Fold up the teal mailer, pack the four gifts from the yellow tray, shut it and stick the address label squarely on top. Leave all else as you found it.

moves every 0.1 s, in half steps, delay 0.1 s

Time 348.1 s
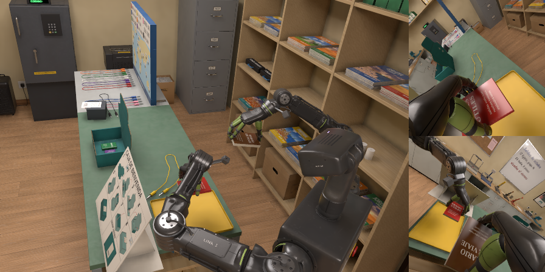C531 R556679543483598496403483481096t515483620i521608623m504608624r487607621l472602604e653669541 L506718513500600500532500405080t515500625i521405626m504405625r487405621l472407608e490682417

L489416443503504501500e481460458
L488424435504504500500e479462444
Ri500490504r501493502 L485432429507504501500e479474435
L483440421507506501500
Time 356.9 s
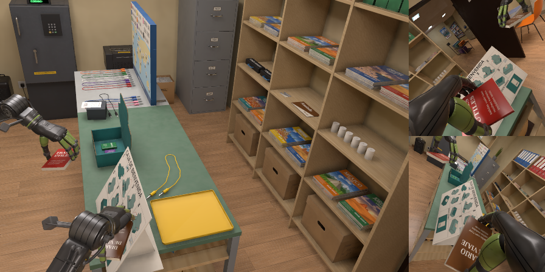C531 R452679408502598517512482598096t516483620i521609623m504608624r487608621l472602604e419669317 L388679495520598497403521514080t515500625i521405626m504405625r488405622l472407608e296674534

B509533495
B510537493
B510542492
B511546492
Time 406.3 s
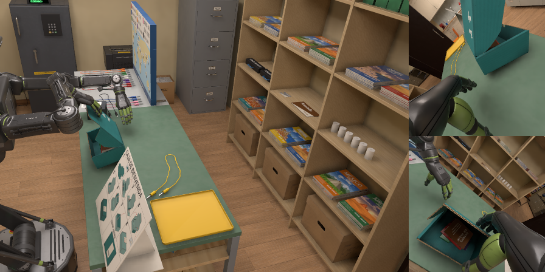C531 R375702614504600502593496538082t515499625i521596625m504596625r487595621l473595607e382664534 L402741682512599499463505593096t515512623i521394624m504394625r488393622l472398603e319696689

R478524491500498500500i500497501e497494504
R491516496i501495501m500498501r500496500l500498501e500502500
Rt500505501i501493501m501497501r500494500l500496501
Rt500507501
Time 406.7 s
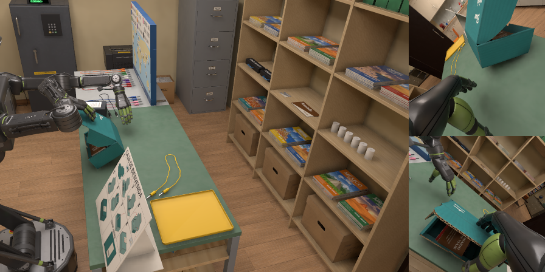C531 R368708611508600504592491538083t515499625i520597625m503597625r487595621l473595607e382663534 L402741682512599499463505593096t515512623i521394624m504394625r488393622l472398603e319696689

R499512498m501496501r500498501
R499508498496500504500i500492501r500498501
R499504498m500495500
R500500500497500504500t500502500r500499500
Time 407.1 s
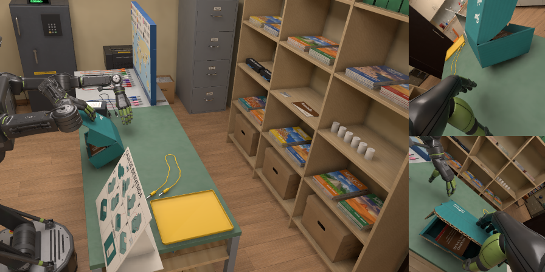C531 R368707611508600503592491538078t515503625i521596625m504597625r487593622l473591608e382663535 L402741682512599499463505593096t515512623i521394624m504394625r488393622l472398603e319696689

R510498502
R524494508496500509500i500494501r500499500
R533492513494500514500m500499500
R538490513495500516500t500499500i500497501
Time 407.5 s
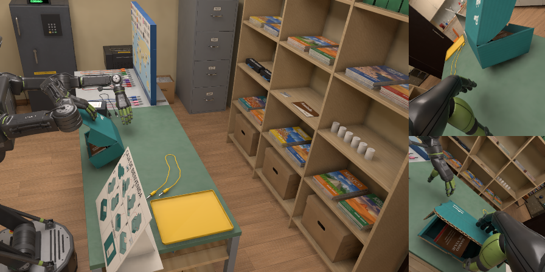C531 R370706612506600502592494538075t515504625i520594625m504594625r487592622l473591608e382663534 L402741682512599499463505593096t515512623i521394624m504394625r488393622l472398603e319696689

R538488513495500516500i500496500m500499500l500498501
R538486513495500516500i500497500
R536484513496500513500t500499500
R535484512496500511500t500496499i501504500m500501500r500503500l500504499
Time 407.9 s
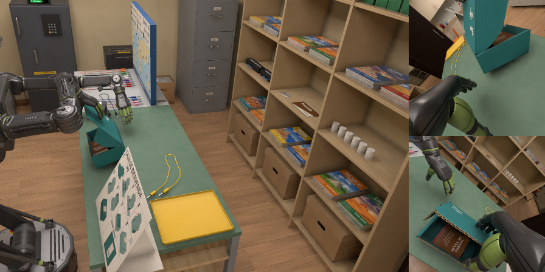C531 R378704615494600497592507538073t515504625i520591625m504593625r487592622l473590609e382664534 L402741682512599499463505593096t515512623i521394624m504394625r488393622l472398603e319696689

R532484511497500508500i501505500l500505498
R520490504i501504500l500505498
R504494500i500502500l500503499
Ri500499500
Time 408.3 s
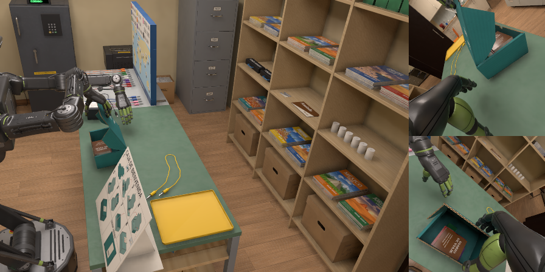C531 R385702617488599495592513537080t515500624i521595625m504595625r487595622l473593608e382663535 L402741682512599499463505593096t515512623i521394624m504394625r488393622l472398603e319696689

R498498496
R496500496
R492500497i500499500m500499501 L496496497
R501496502i499498500m500498501
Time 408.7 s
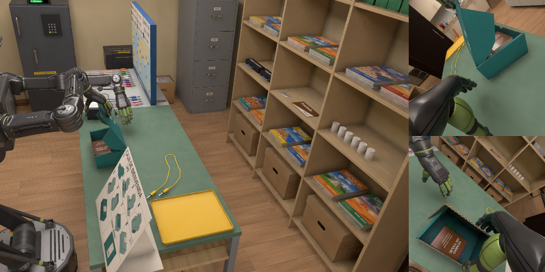C531 R385702617488599495592513538080t515500624i521596625m504595625r487595622l472596607e382663535 L402741682512599499463505593096t515512623i521394624m504394625r488393622l472398603e318696689

R514490506499500503500
R524486508500500504500
R526484507
R523484506
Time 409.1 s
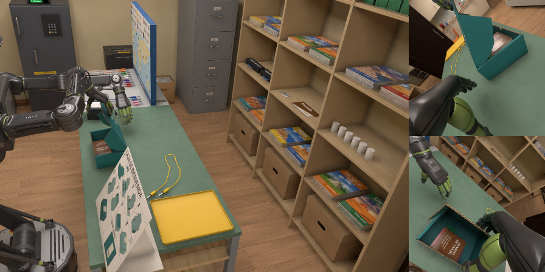C531 R387700619486599494592515537079t515500624i521594625m504594626r487595622l472596607e382663537 L402741682512599499463505593096t515512623i521394624m504394625r488393622l472398603e318696689

R521484505
R521482505502500495500m500500499
R524478508503500492500
R530476510505500488500
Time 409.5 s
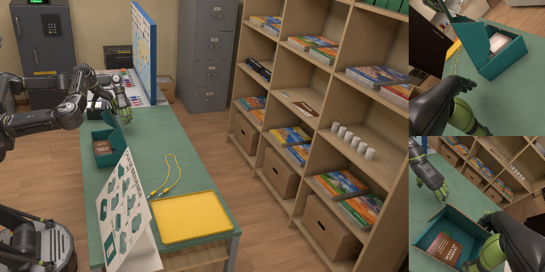C531 R393697621487599495592514538079t515500624i521594625m504594626r487595622l472596607e382662538 L402741682512599499463505593096t515512623i521394624m504394625r488393622l472398603e318696689

R535474512506500486500
R540476513506500486500
R546480515504500487500
R534488510503500492500
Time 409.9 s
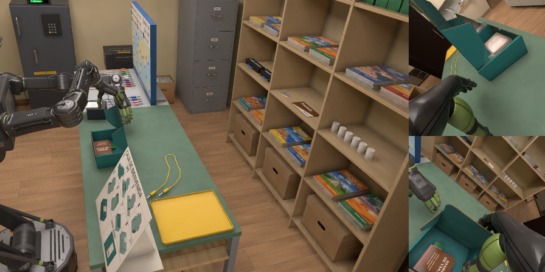C531 R401692624496600499592504538079t515500624i521594625m504594625r487595622l472596607e381660540 L402741682512599499463505593096t515512623i521394624m504394625r488393622l472398603e318696689

R514494502
hold
hold
hold
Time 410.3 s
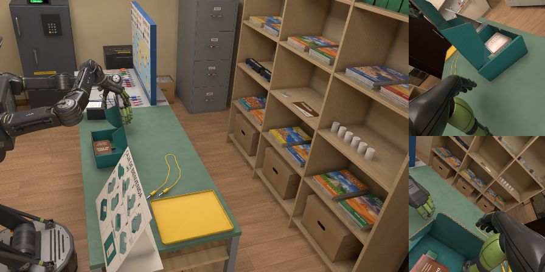C531 R406691626499600500592501538079t515500624i521594625m504594625r487595622l472596607e381660541 L402741682512599499463505593096t515512623i521394624m504394625r488393622l472398603e318696689

hold
R485460487e494474496
R467426479502500499500
R442438473503500496500
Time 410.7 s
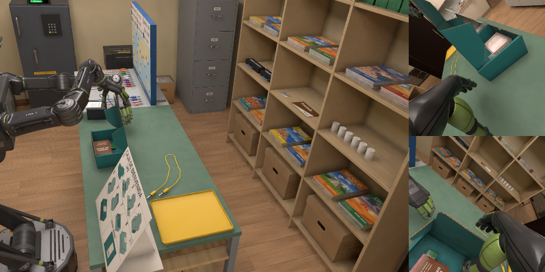C531 R405689625499600500593501538079t515500624i521594625m504594625r487595622l472596607e380658540 L402741682512599499463505593096t515512623i521394624m504394625r488393622l472398603e318697689

R422480470 L496496497
R416518470501502497500
R420546475501502497500
R439562481e506518490
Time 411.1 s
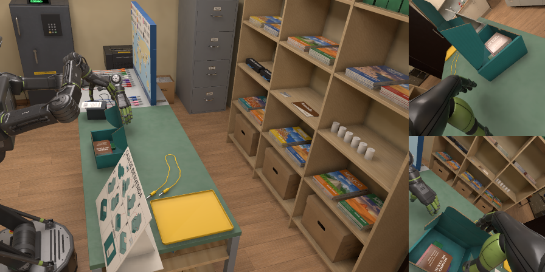C531 R390682620502600501593497538079t515500624i521594625m504594625r487595622l472596607e380654536 L402741682512599499463505593096t515512623i521394624m504394625r488393622l472398603e318696689

R457568486
R470578488500500500500
R473588491
R476596492
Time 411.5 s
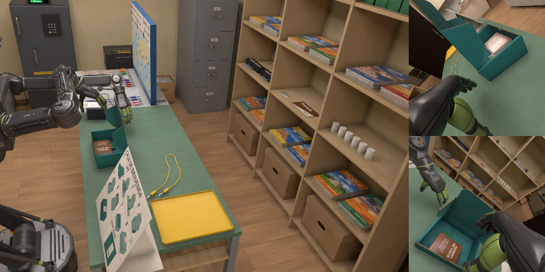C531 R381695617503600502593496537079t515500624i521594625m504594625r487595622l472596607e381660534 L402741682512599499463505593096t515512623i521394624m504394625r488393622l472398603e319696689

R477600494498502501500
R479596493e506548508
R481590494e504546507
R484592495e504554504
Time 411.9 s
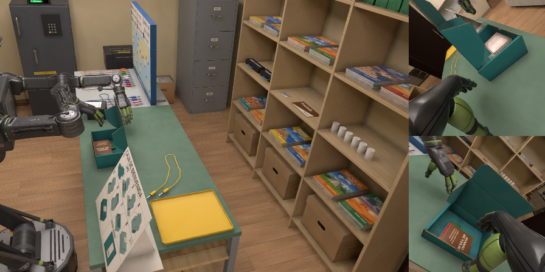C531 R375718615503600501593497536079t515500624i521594625m504594625r487595622l472596607e383671536 L402741682512599499463505593096t515512623i521394624m504394625r488393622l472398603e318696689

R488598495e501558506 Le506492495
R494598496i500501500e498558505
R496594497e497556504
R498566496e496540502
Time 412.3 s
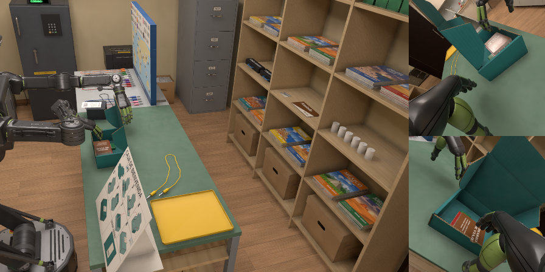C531 R373740615503600501593497536079t515500624i521594625m504594625r487595622l472596607e383682537 L402741682512599499463505593096t515512623i521394624m504394625r488393622l472398603e319696689

R501538497e497524499
R510516502e499510498
R518508504m500501501e501500497
R526508507i501500500
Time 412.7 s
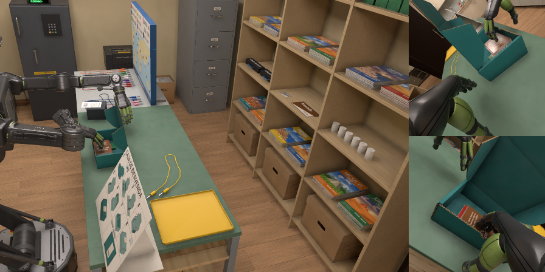C531 R374749615504600502593496536078t515500624i520594625m504593624r487595622l472596607e383688537 L402740682512599499463505593096t515512623i521394624m504394625r488393622l472398603e318696689

R528506506m500503501
R524502504
R519494502m500505501
R510476497
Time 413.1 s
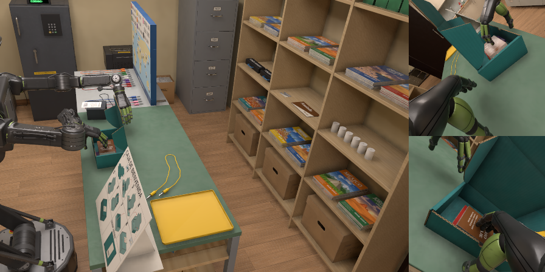C531 R379749617504600502593495536078t515500624i521594625m504591624r487595622l472596607e383687537 L402741682512599499463505593096t515512623i521394624m504394625r488393622l472398603e319696689

R502458495m500504501
R497466495m500499500
hold
hold
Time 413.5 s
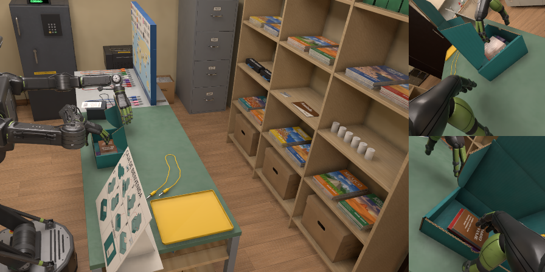C531 R380743617503600501593496536080t515500624i521594625m504597626r487595622l472596607e383684536 L402741682512599499463505593096t515512623i521394624m504394625r488393622l472398603e318696689

R499498498
R496498496
R484500481501500502500
R470502466500500504500e500498482
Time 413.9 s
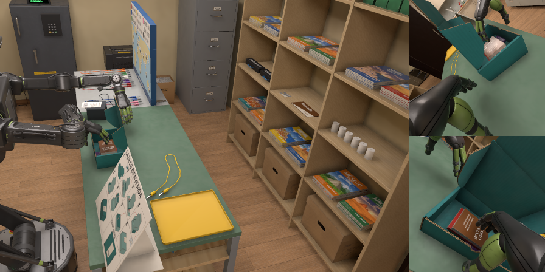C531 R380743616503600501593497536079t515500624i521594625m504595625r487595622l472596607e383684536 L402741682512599499463505593096t515512623i521394624m504394625r488393622l472398603e318696689

R465504462498500505500
R469508464496500506500
R478522473
R486530485498500505500
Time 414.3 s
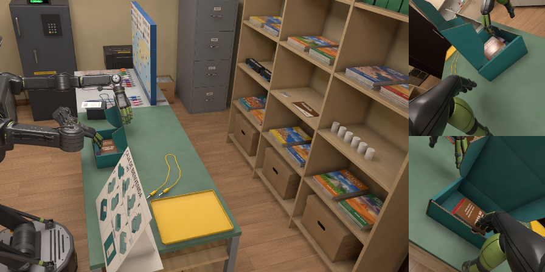C531 R373745609499600500593501536079t515500624i521594625m504595625r487595622l472596607e383685532 L402741682512599499463505593096t515512623i521394624m504394625r488393622l472398603e318696689

R492536493
R497536495
R499530498
R500524500
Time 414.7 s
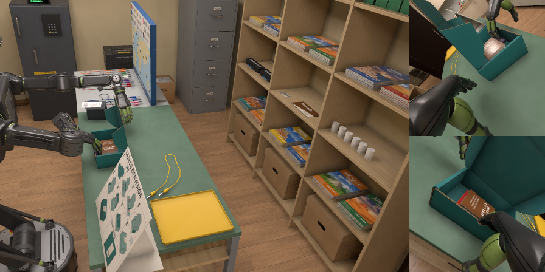C531 R372752608497600499593503536079t515500624i521594625m504594625r487595622l472596607e383689531 L402741682512599499463505593096t515512623i521394624m504394625r488393622l472398603e318696689

R505514502e499504503
R510508502500500500500e501496502
R513508503500500500500
R515506504500500500500m500505501
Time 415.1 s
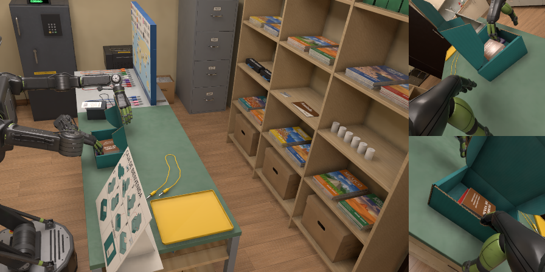C531 R373755608499600499593502536077t515500624i521594625m504589624r487595622l472596607e383690531 L402740682512599499463505593096t515512623i521394624m504394625r488393622l472398603e319696689

R507496501500500500500m500508501
R498482496502500499500m500509501
R494464496m500507501
R492448497m500501500
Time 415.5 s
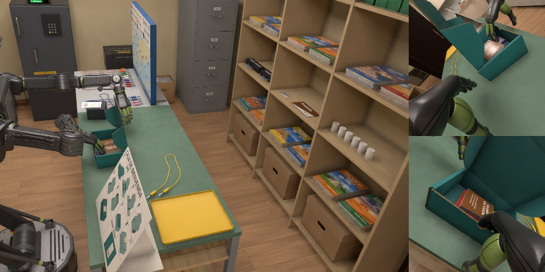C531 R374753609500600500593500536080t515500624i521594625m504597625r487595622l472596607e383690531 L402741682512599499463505593096t515512623i521394624m504394625r488393622l472398603e319696689

R491444496m500497500
R494448496e502468499
R496466497
hold
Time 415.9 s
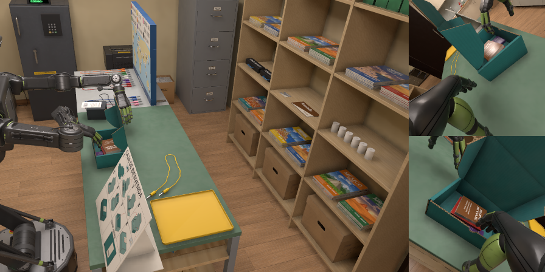C531 R373743608500600500593500536080t515500624i521594625m504595625r487595622l472596607e384684530 L402741682512599499463505593096t515512623i521394624m504394625r488393622l472398603e318696689

hold
hold
R499518485499500503500
R498540474498500505500
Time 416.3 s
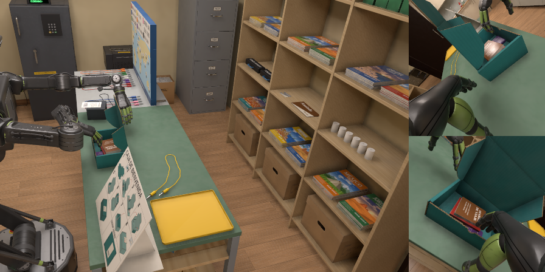C531 R373742609500600500593500536079t515500624i521594625m504595626r487595622l472596607e384683530 L402741682512599499463505593096t515512623i521394624m504394625r488393622l472398603e319696689

R497550477
R498546487
R500540496500500500500
R499530498e498514505
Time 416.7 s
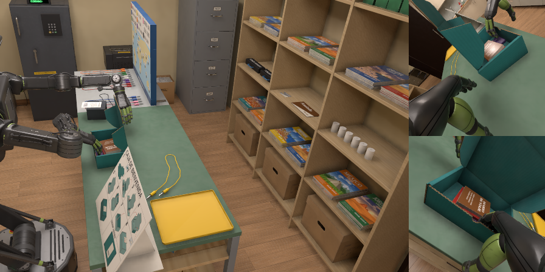C531 R373752605497600499593503536079t515500624i521594625m504595626r487595622l472596607e383689527 L402741682512599499463505593096t515512623i521394624m504394625r488393622l472398603e318696689

R497514499
hold
R496506497
Rl500499500
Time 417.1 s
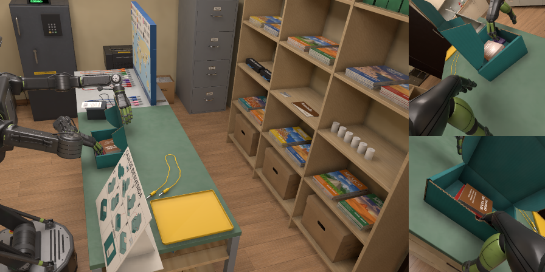C531 R373755605498600499593502536079t515500624i521594625m504594625r487595622l472596606e383690527 L402740682512599499463505593096t515512623i521394624m504394625r488393622l472398603e318696689

hold
R500506500
R504506500
R507504501m501503501
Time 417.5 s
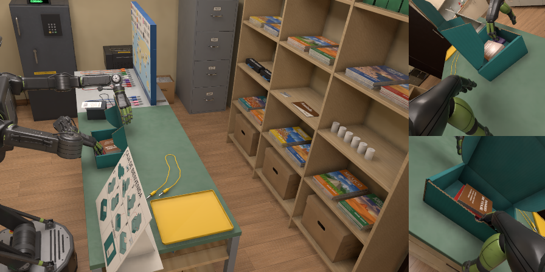C531 R374755605498600499593502536078t515500624i521594625m504592625r487595622l473593608e383690527 L402741682512599499463505593096t515512623i521394624m504394625r488393622l472398603e319696689

R510504502500500500500l499504499
R511506504m501506501
R510506502m500506501
R506504499m500507501
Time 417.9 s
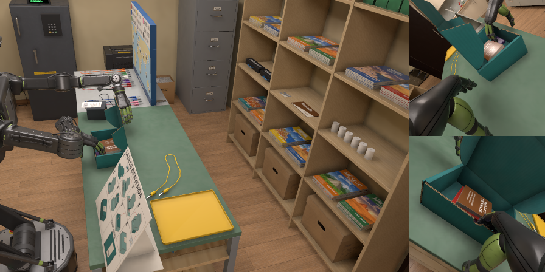C531 R376755606499600500593501536078t515500624i521594625m505592625r487595622l472595607e383690527 L402741682512599499463505593096t515512623i521394624m504394625r488393622l472398603e319696689

hold
Rm500506501
hold
R498502496m499505501 L498494496498498501500t500490501i500505501m500506500r500506500l500506503
R496490496501500502500 L495482494491490504500t500484501i500512501m500512500r500512500l500511505
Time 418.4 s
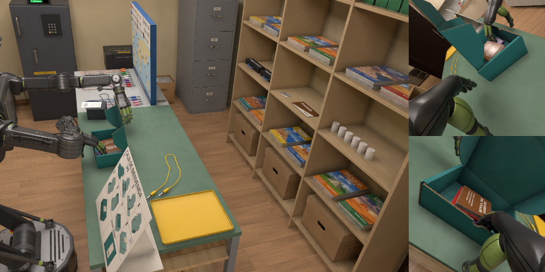C531 R377755606500600500593500536079t515500624i521594625m505594625r487595622l472596606e383690527 L402741682512599499463505593096t515512623i521394624m504394625r488393622l472398603e319696689

R492476493500500500500m499505501 L493466490481480507500t500485501i500514501m500512500r500512500l500511505
R490454494500498500500m499500500 L490460489476476510500t500488500i500511500m500512500r500512500l500512502
R492440493m500496499e504460494 L489458487474476511500t500488500i500511500m500512500r500512500l500505501
R496434488502496499500 L488458486474476511500t500494500i500511500m500512500r500512500l500504500
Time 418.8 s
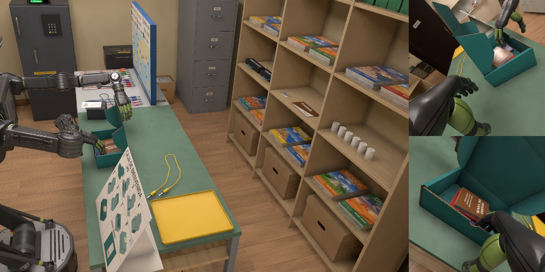C531 R376752605500600500593500537082t515500624i521594625m504599626r487595622l472596606e383688526 L401736680508599490454512588075t515497624i521408626m504405625r488405622l473410609e316696691

R503432483504494500500 L488460486474474511500t500495500i500504500m500506500r500505500l500503500
R510436475508494503500 L489460487474474511500t500497500i500504500m500505500r500505500
R513444469510492506500 L489462487474476511500m500501500
R518458460514490506500 L491460487474476511500t501487498i499508499m500504499
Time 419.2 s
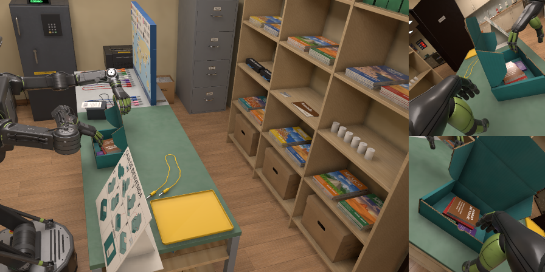C531 R376738603499600502592500540080t515500624i521594625m504595625r487595622l472596606e383680519 L399728677504596472437524574056t515488624i521418626m504417625r488417622l473417610e312698695

R522470454517490507500 L491460487477476512500t500495500i500503500m500502500
R525476447520490508500e462500392 L488464486477476512500t501486498i500508499m500506499
R528478444522490509500e452500390 L489466487478478509500t499506501i500497500m500500501
R529482445522490509500 L490468489479478508500m500499500
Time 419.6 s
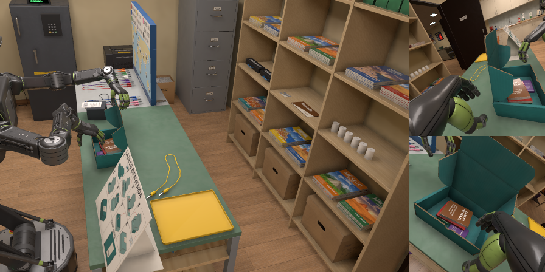C531 R381729593493599515588499547080t515500624i521594625m504595625r487595622l472596606e377678498 L397718674503588453421531553041t516479624i521424625m504422625r488420622l473418609e306699698

R530484449521488510500 L492472488479480508500
R531482455521488510500 L492472488479482508500m500499500
R531484460520490508500 L492476488481484507500
R535484467520492508500 L493476490485484505500
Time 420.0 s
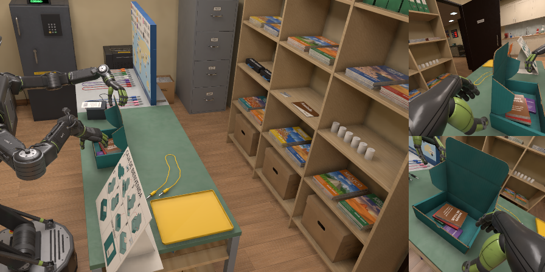C531 R387725584485595527585498553080t515500624i521594625m504595625r487595622l472596606e365679479 L396713672505581442413532538049t515485624i521421625m504421625r488420622l473418609e300700700

R537484475521492510500 L494478487485484505500
R547484490521490512500 L493478481481482507500e477500512
R554486505521490512500 L496480469478480509500e477500512
R548486516518492509500 L502498454484484508500
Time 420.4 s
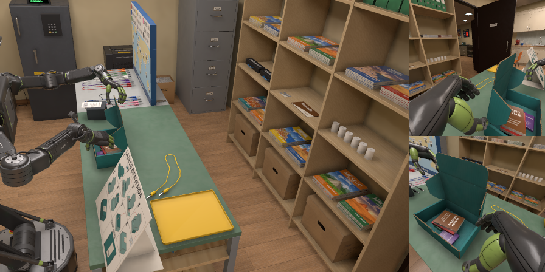C531 R395722579476588540581495558080t515500624i521594625m504595625r487595622l472596606e359680473 L395708669509574433408532523049t515485624i521421625m504420625r488420622l473418609e295701703

R538488522515494508500 L510518444
R524492526513494507500 L509522446498498501500
R511494526509496504500 L507514456
R496496524e516494519 L504510462
